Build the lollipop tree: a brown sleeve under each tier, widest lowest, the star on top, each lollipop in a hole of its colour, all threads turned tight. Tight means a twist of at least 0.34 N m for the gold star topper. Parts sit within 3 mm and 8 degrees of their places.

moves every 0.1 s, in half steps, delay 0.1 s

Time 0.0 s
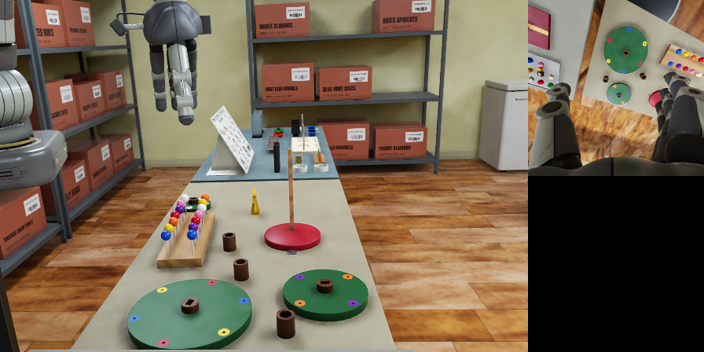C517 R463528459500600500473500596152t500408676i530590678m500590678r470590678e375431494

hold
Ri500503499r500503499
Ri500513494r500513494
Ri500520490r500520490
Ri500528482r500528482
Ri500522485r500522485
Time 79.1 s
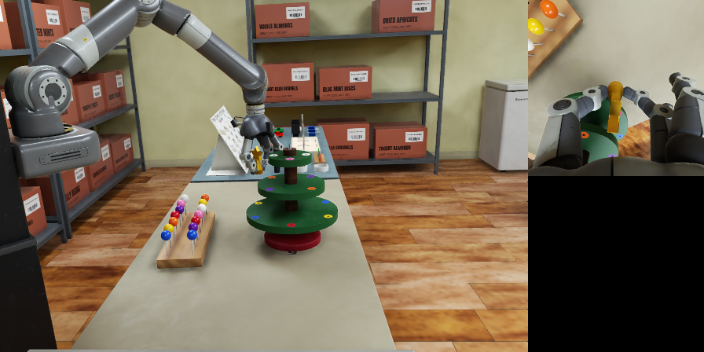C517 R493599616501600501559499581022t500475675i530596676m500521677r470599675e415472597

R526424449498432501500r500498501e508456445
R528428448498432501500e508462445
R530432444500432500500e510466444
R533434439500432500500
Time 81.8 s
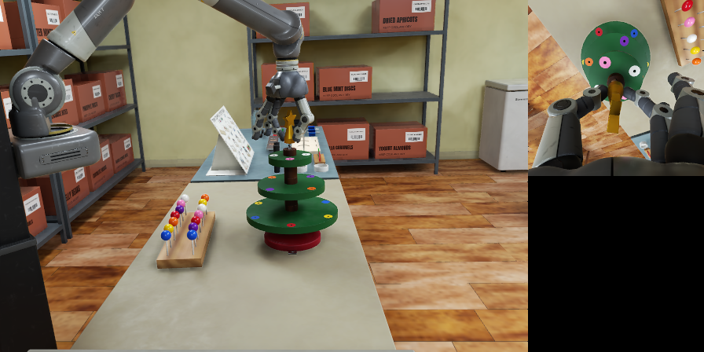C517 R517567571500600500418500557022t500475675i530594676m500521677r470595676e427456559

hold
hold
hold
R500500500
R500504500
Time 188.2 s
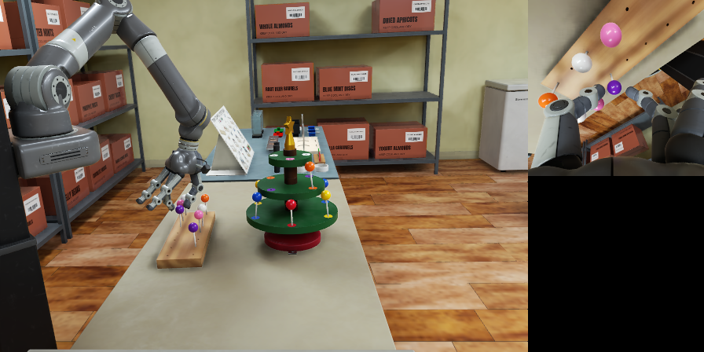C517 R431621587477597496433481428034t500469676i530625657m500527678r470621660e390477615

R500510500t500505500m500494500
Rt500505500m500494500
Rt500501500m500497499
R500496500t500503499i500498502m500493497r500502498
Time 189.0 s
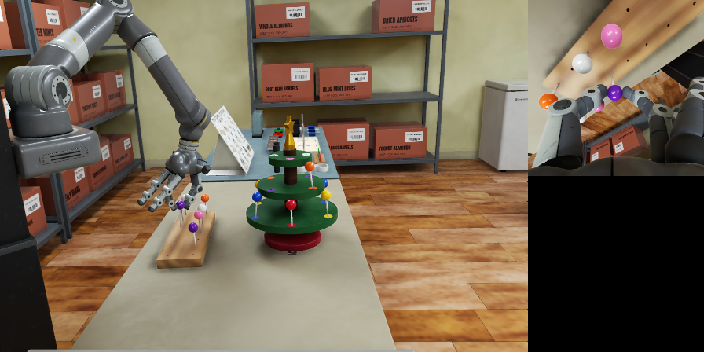C517 R431619587477597496433482428023t500474676i530619662m500520678r470618663e389475614

R540420502498480501500i500495503r500494504
R558410500498470501500r500492505
R570408499499466498500i500503498r500492505
R573408499499464498500
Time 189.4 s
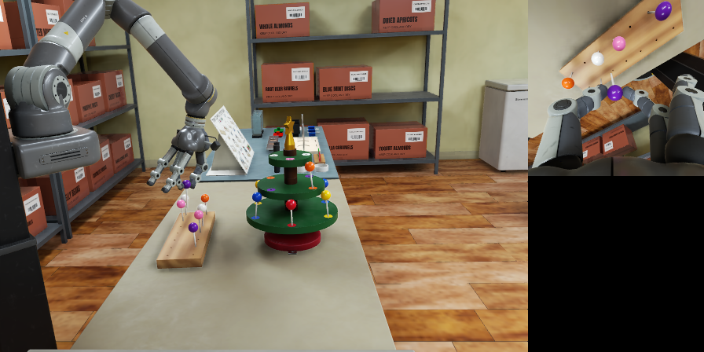C517 R439601587478597493444481419023t500474676i530607671m500520678r470610668e385465607

R576410500500464500500r500494503
R580416499500466500500
R584418498500466500500
R583418499500466500500
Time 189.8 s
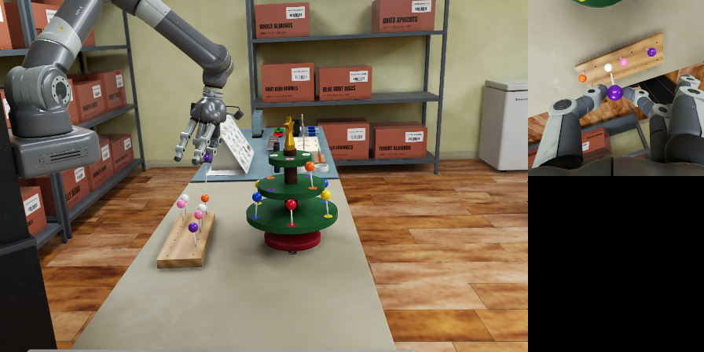C517 R456581587482598488468482407023t500474676i530609669m500520678r470602673e388457600

R586422500499466498500
R590426499499466498500
R593428499500466500500
R593430499500466500500
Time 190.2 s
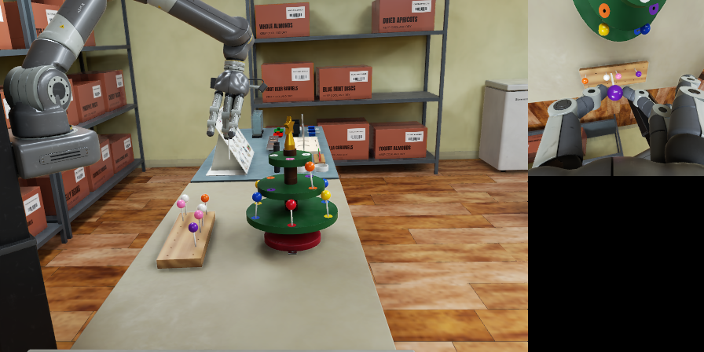C517 R475563587486598483493482402023t500474676i530610669m500520678r470601673e395455594

R594436498502466499500
R597442498502466499500i500501499m500492498r500499501
R604452498502466499500
R609464497502466499500
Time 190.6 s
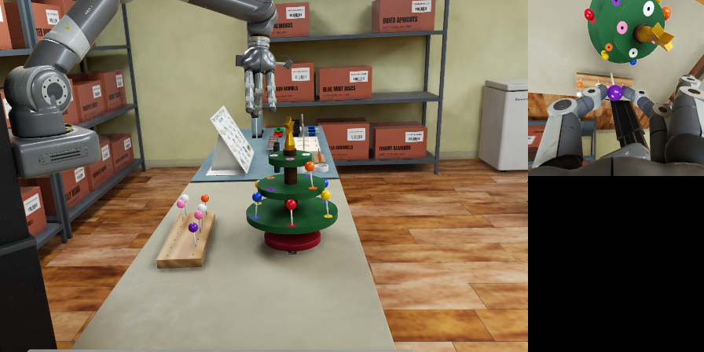C517 R496548586491598480519482403023t500474676i530609669m500520678r470601673e407458590

R609486497502466499500
R606514496500466497500
R590554499500466497500
R567584499503466498500
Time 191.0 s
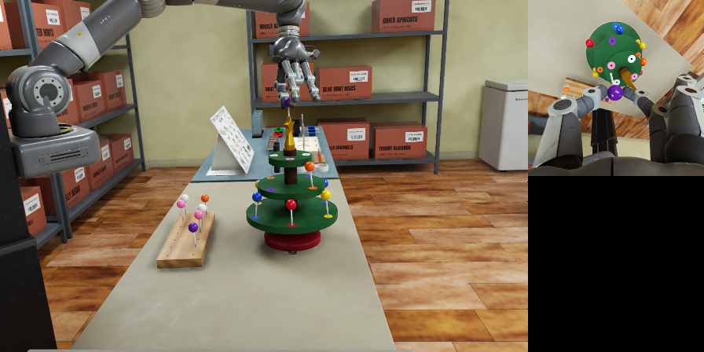C517 R521545586497598479544482412023t500474676i530606671m500520678r470600674e426470585

R540596499503470498500
R518590501502474496500
R505568504502482496500
R500542503
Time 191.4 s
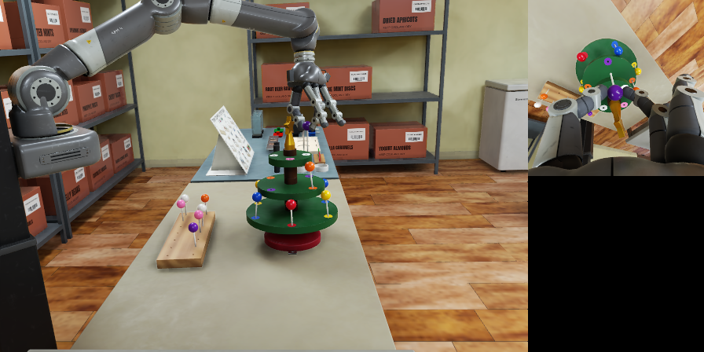C517 R531564585502598479563483424023t500474676i530606671m500520678r470600674e434480584

R498520501
R498506501500500500500
hold
hold
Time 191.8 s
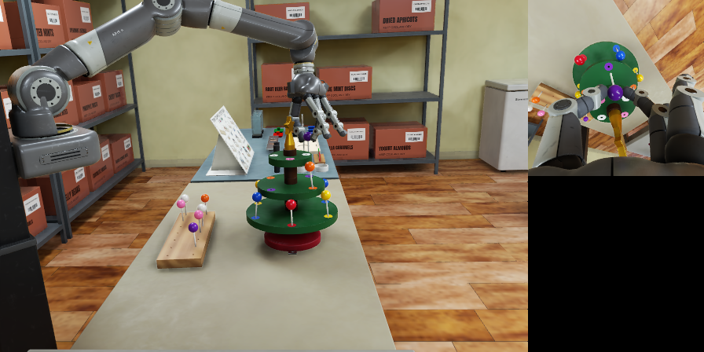C517 R531570585503598480565483426023t500474676i530606671m500520678r470600674e434481585

hold
R500500500
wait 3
R502514499503500500500
R502528499
R502538496501500502500
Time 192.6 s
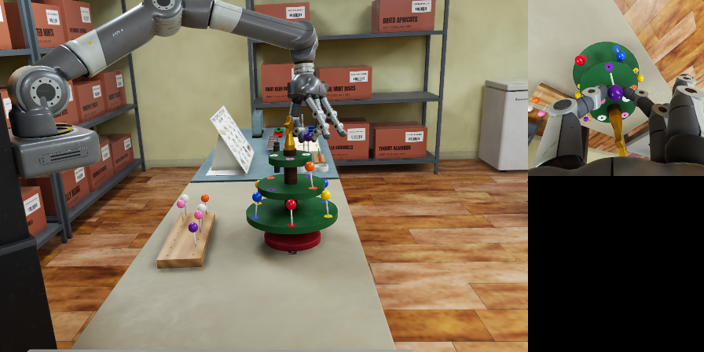C517 R531571586503598481565483426023t500474676i530606671m500520678r470600674e434481585

R502540499501500502500
R500532500503500500500
R499522498
R499518498
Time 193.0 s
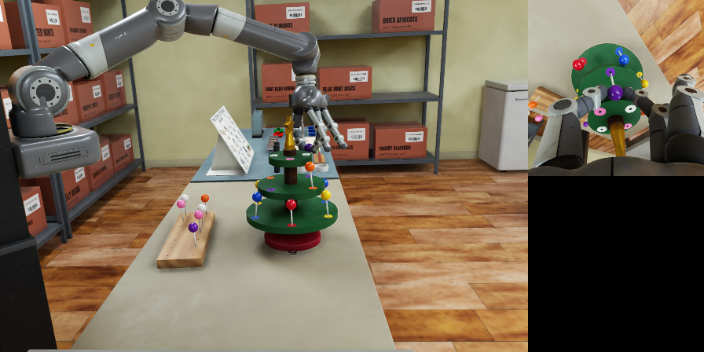C517 R532579585502598482565485426023t500474676i530606671m500520678r470600674e436484585

R500518500
R501516502
R500514500
hold
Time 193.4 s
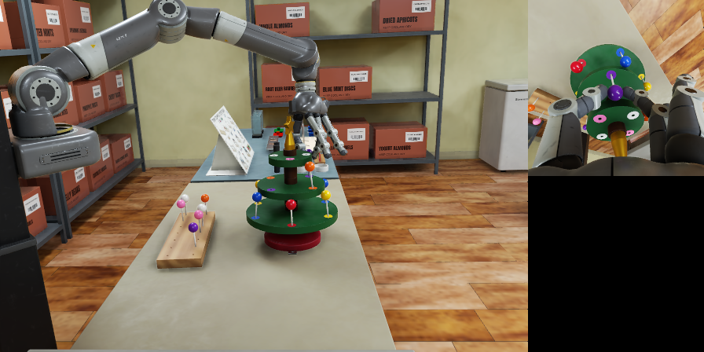C517 R532583585502598482565485426023t500474676i530606671m500520678r470600674e437486585

R500502500
hold
hold
R498500497504500495500t500503499i500502498m500496499
R494500492507500492500t500501500i500501500m500499500e482474503
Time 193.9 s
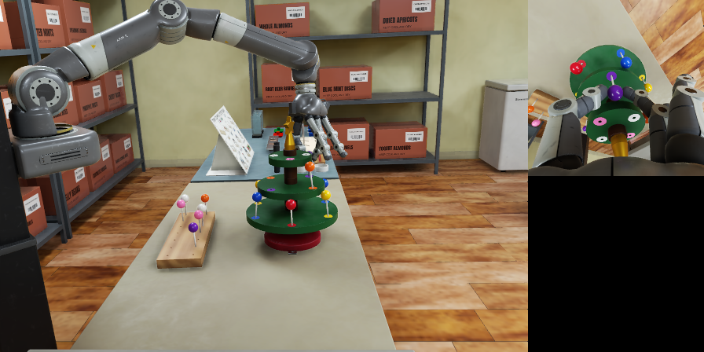C517 R532584585502598482565485426023t500474676i530606671m500520678r470600674e437486585

R492500493508500494500t500498500m500501500
R496500498505500496500t500497500i500502499m500503500
R498500501t500496500m500504500
R498500501t500492500i500506496m500510500r500507496
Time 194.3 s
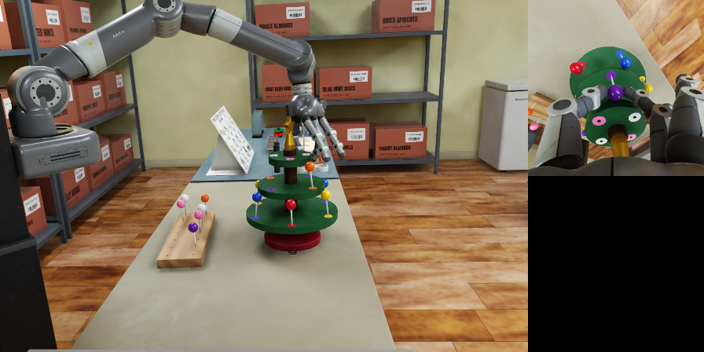C517 R531584584507599487565486425027t500472676i530606671m500522679r470600674e434481585

R498490501t500492500i500511492m500511499r500515490
R498480501t500495500i500509493m500508499r500516490
R505476509502500499500i500509493r500516489
R509476521t500499500i500509492r500511491
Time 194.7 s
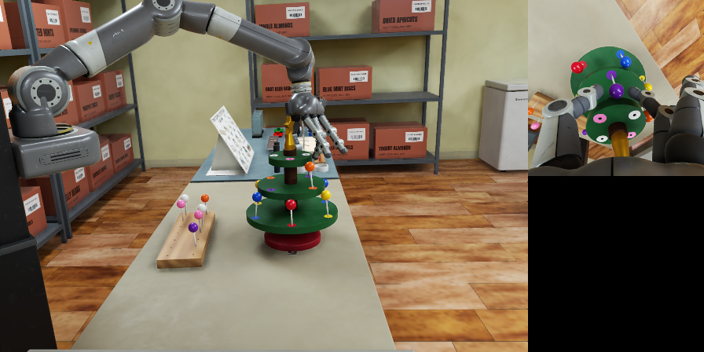C517 R530582584507599487565485425044t500465676i530615666m500532678r470612667e433480585

R501468544i500508493r500507494
R487464568
R458470580499500498500r500505496
R430484582
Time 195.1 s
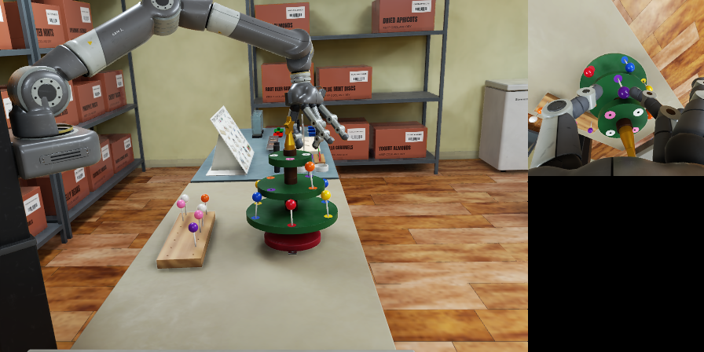C517 R530575594508599488565486425046t500464676i530623658m500534678r470621660e431480587

R410498570499500498500i500501499
R401510559499500498500r500501499
R396520545
R393526535
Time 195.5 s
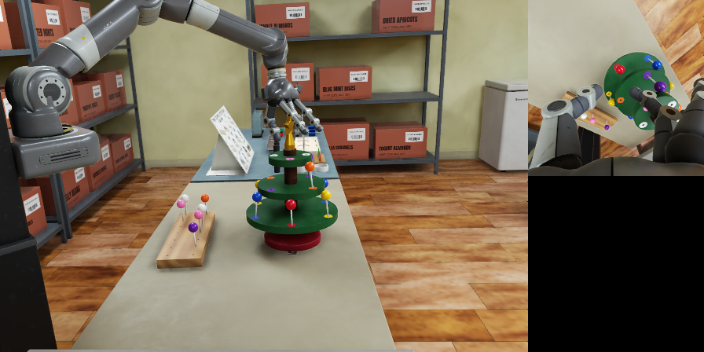C517 R512574610509599487564484425046t500464676i530624657m500534678r470625657e416471596

R391530526499500498500
R391534519
R392540510
R394546504
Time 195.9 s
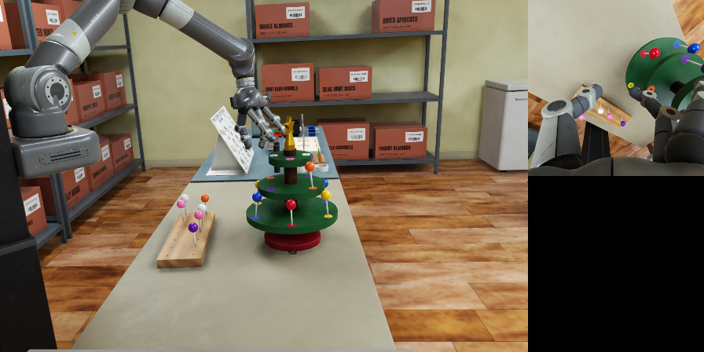C517 R487581616511599487564483425046t500464676i530625657m500534678r470625657e399463600

R396552500497500500500
R400556494e445494517
R405562488500500500500e455500517
R412570485500500500500e468506517
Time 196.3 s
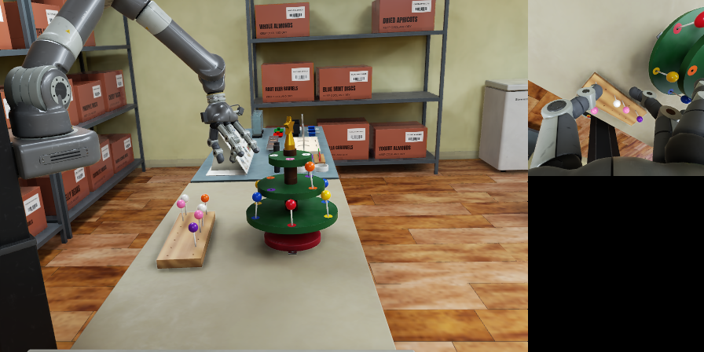C517 R464593616512598486564482425046t500464676i530625657m500534678r470625657e386460603

R432576484e485518519
R452574487499500498500e500526523
R471558492e507524519
R489536496e510518513
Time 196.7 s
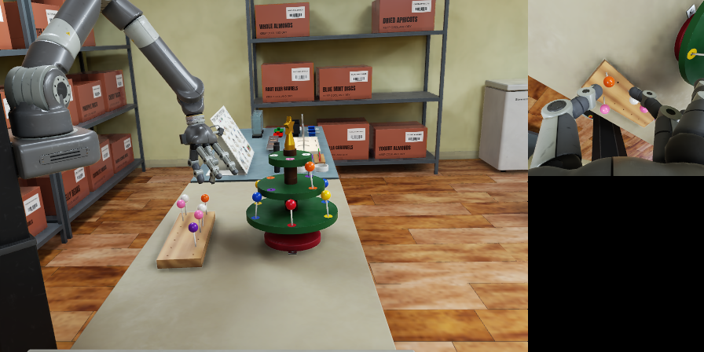C517 R448609613512598485564481425046t500464676i530625657m500534678r470625657e382463607

R499518498
hold
R500498500
hold
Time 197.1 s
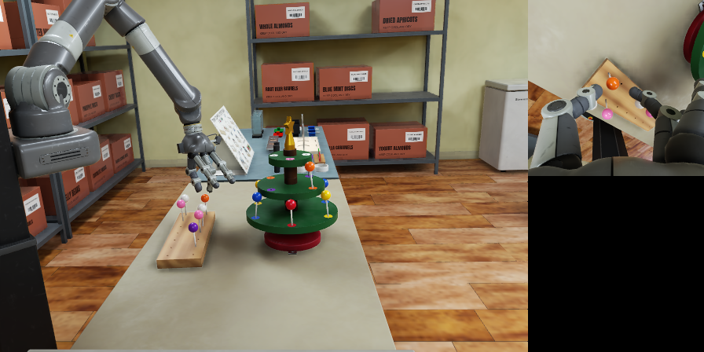C517 R447614612512598485564481425046t500464676i530625657m500534678r470625657e383466609

hold
hold
R500510500t500506500m500495500
R500522500
